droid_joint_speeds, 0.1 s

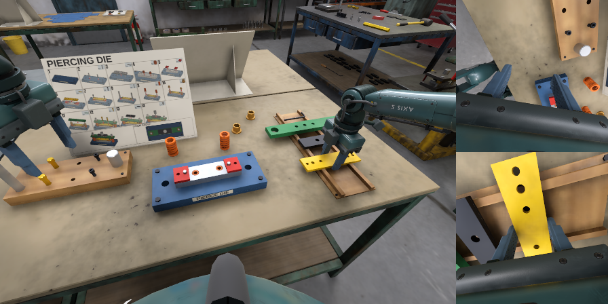R joints 94 40 -115 66 -78 70 -80, 566 -320 24, 0 0 -100, -97 -24 0, 50. L joints 92 70 -73 113 -82 107 -61, 391 330 214, 0 1 -100, 96 -27 -1, 68. Torso joints 368. Base. Head 0 43. Camera 112 0 481, 73 0 -68, 0 -100 0

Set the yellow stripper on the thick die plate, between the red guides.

[-0.01, -0.02, 0.00, -0.03, 0.01, 0.03, -0.01, 0.64, 0.00, 0.00, 0.00, 0.00, 0.00, 0.00, 0.00, 0.39, 0.000, 0.000, 0.000, 0.00, 0.00, 0.00]
